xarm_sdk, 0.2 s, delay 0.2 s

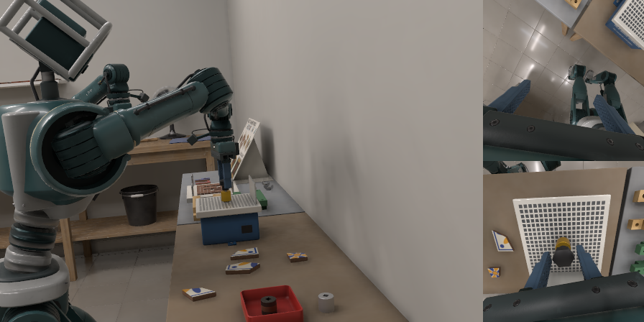R 478 83 157, -1 0 -100, 18 98 0, 44. L 252 308 285, 0 0 -100, 0 -100 0, 110. Base. Camera -93 -1206 422, 43 89 -14, 89 -45 -8
right.set_servo_cartesian([478.1, 83.2, 156.8, 180.0, -0.3, 169.7])
right.set_gripper_position(341)
left.set_servo_cartesian([251.9, 308.4, 284.9, 179.9, 0.2, 0.1])
left.set_gripper_position(850)
base.move(0.0, 0.0, 0.0)

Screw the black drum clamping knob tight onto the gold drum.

right.set_servo_cartesian([477.4, 82.9, 156.9, 179.9, 0.1, 226.3])
left.set_servo_cartesian([251.8, 308.7, 284.8, 179.9, 0.2, 0.1])
